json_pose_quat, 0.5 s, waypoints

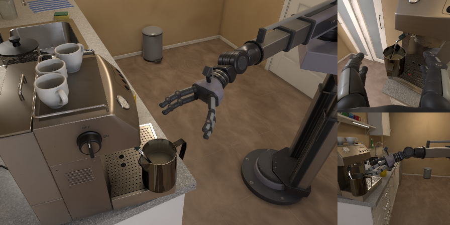R 518 854 226, 36 87 -33, 92 -38 0, 126, tips 18 -74 147, 18 74 147, -18 74 147, -18 -74 147. Camera 397 1386 708, 23 -73 -65, -95 -32 2
{"arm": {"position": [0.518, 0.854, 0.226], "rotation": [0.320, -0.678, -0.454, -0.482], "gripper": 0.126, "thumb": [0.018, -0.074, 0.147], "index": [0.018, 0.074, 0.147], "middle": [-0.018, 0.074, 0.147], "ring": [-0.018, -0.074, 0.147]}}

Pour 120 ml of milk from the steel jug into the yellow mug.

{"arm": {"position": [0.541, 0.903, 0.184], "rotation": [0.274, -0.721, -0.484, -0.413], "gripper": 0.113, "thumb": [0.018, -0.067, 0.149], "index": [0.018, 0.066, 0.149], "middle": [-0.018, 0.066, 0.149], "ring": [-0.018, -0.066, 0.149]}}
